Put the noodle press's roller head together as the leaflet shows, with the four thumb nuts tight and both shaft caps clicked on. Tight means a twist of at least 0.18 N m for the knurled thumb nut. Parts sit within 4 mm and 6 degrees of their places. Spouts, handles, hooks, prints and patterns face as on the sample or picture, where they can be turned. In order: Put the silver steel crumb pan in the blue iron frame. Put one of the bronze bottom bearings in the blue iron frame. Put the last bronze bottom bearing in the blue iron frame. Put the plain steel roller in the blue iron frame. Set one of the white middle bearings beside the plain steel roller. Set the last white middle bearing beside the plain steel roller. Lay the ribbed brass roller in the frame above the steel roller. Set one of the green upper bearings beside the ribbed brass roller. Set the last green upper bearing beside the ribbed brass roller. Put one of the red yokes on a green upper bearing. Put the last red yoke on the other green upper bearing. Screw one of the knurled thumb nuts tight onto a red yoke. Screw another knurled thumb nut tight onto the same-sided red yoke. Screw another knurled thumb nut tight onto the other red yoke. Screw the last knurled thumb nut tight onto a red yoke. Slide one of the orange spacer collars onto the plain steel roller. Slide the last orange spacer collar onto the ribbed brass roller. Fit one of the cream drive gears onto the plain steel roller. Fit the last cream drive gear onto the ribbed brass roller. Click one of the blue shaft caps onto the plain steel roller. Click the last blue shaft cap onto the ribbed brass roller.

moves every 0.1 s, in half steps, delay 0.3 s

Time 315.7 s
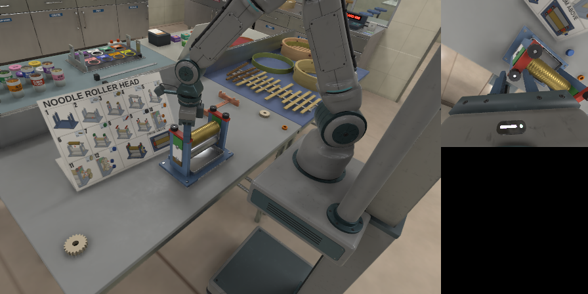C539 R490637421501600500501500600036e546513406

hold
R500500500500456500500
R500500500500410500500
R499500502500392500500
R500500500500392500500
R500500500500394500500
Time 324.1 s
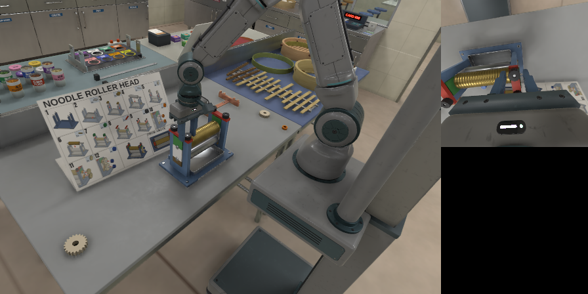C539 R490637421501600500439500421036e549514424

hold
R500500500500502500479
hold
R500500500500500500500
hold
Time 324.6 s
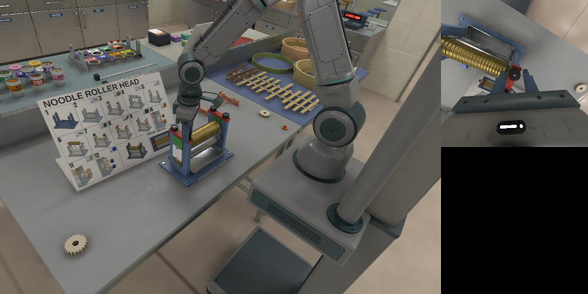C539 R490637421501600500482500402036e550515428

R500500500500506500500
R500500500500538500500
R500500500500568500500
R500500500500552500500
R500498500500522500500
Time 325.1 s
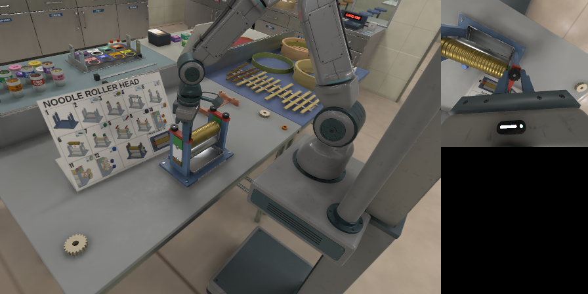C539 R490637421501600500480500402025e550515428

hold
hold
hold
hold
hold
